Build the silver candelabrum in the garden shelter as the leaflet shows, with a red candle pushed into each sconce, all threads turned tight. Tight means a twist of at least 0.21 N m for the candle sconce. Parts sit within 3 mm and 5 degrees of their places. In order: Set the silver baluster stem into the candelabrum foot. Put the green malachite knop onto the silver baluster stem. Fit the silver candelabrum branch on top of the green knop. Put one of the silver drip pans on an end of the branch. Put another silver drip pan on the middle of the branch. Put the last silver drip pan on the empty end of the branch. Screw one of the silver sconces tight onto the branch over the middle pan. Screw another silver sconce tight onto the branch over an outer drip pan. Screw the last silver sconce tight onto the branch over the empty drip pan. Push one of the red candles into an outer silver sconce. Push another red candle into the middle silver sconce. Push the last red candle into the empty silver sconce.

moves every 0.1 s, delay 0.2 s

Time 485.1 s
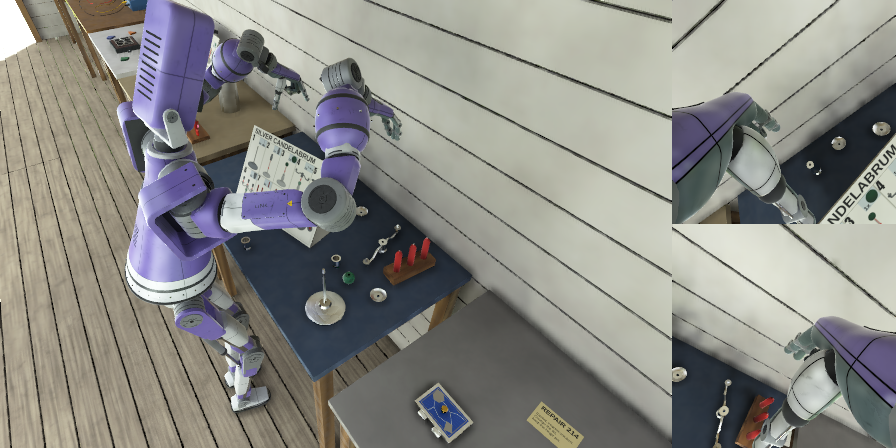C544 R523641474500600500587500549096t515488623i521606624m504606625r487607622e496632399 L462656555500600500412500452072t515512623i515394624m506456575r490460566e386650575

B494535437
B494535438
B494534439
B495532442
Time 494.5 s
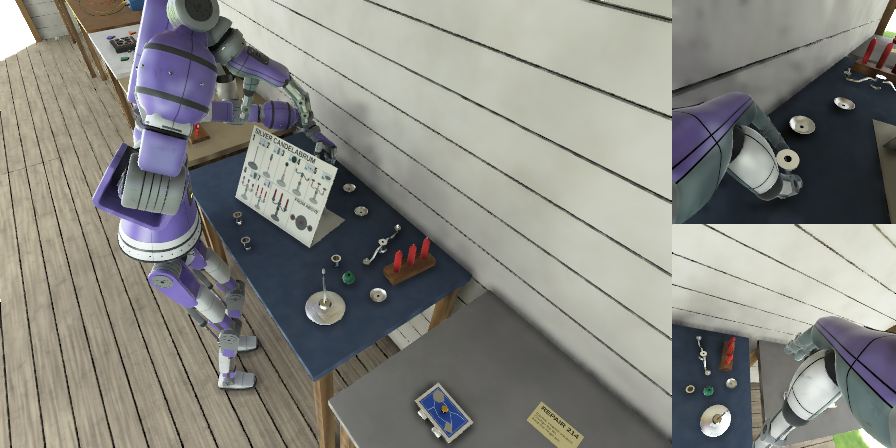C544 R469596425500600500600500508096t515488623i521606624m504606625r487607622e421606383 L487743587494577436400500510016t515476624i515434626m506456575r490460567e401686597

Lt500496500i501507500
Lt500495500i500502499
Lt500496499i500505498m500500499r500500499
Lt501491497i502510496m500500497r500500497
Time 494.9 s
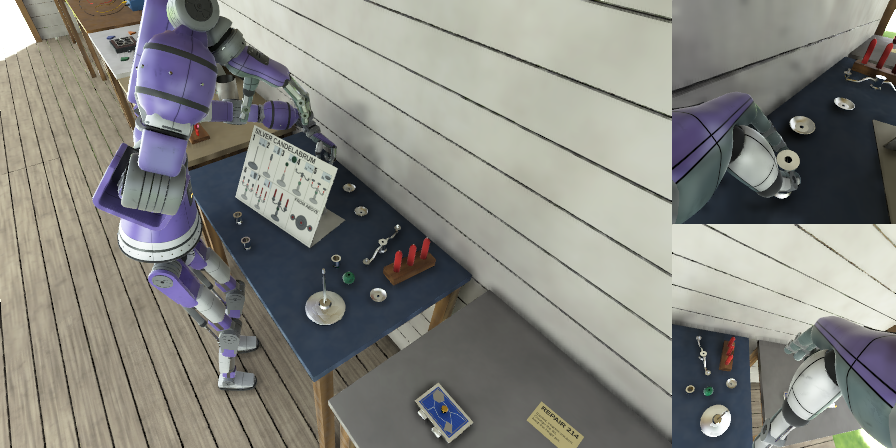C544 R469596425500600500600500508096t515488623i521606624m504606625r487607622e421606383 L487743587494577436400500510010t515473625i516440627m506456575r490460567e401686597

Lt501487496i503516495
Lt501486496m500500497r500500497
Lm500500497r500500497
Lm500500497r500500497
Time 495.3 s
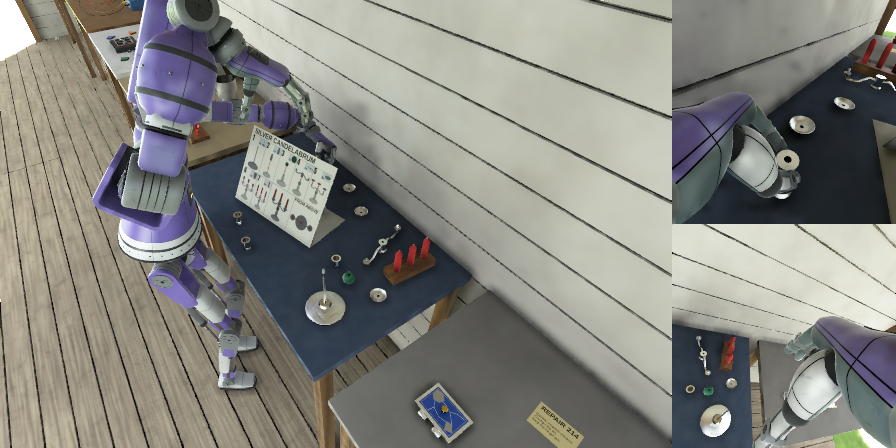C544 R469596425500600500600500508096t515488623i521606624m504606625r487607622e421606383 L487743587494577436400500510008t515472624i516441625m506456572r490460564e401686597

Lm500500497r500500497
Lm500500497r500499497
hold
L500494500m500500497r500499497
L500483500
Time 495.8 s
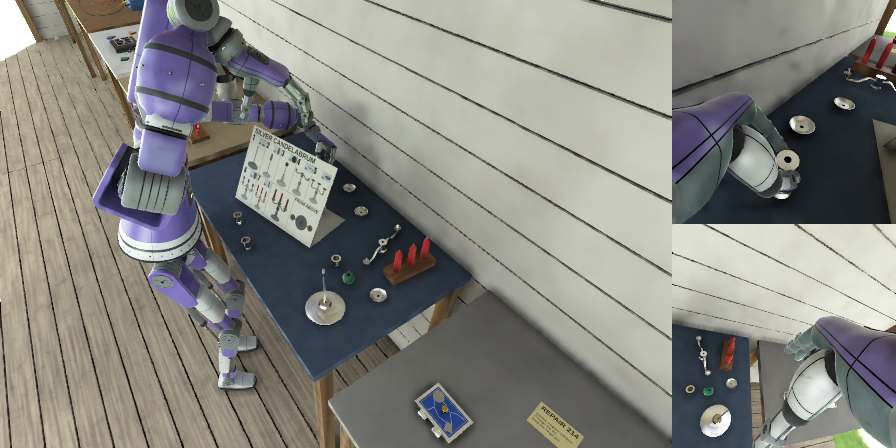C544 R469596425500600500600500508096t515488623i521606624m504606625r487607622e421606383 L487743587494577436400500510008t515472624i517441626m506456567r490459559e401686597

L500472500t502486496m500500497r500499498
L500465501
L500461501
L500462500e493480511
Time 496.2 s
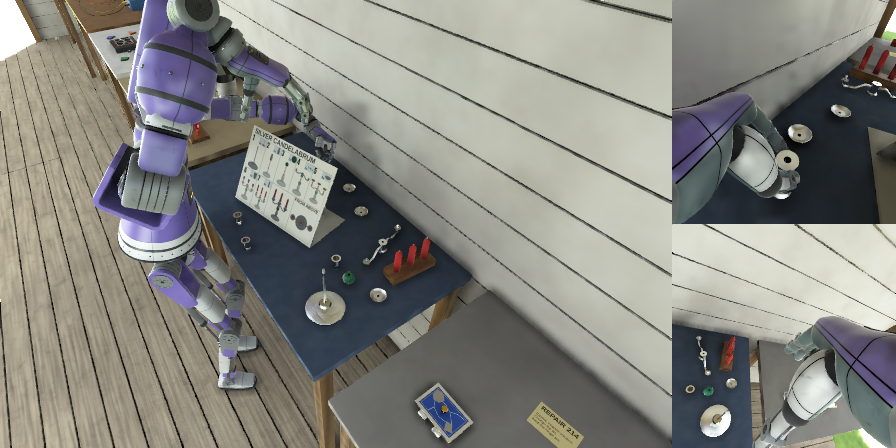C544 R469596425500600500600500508096t515488623i521606624m504606625r487607622e421606383 L487734587494577436400500510008t515471624i517441626m506456564r490458556e399683599

L500461499
L500461500
L500461500
L500461500
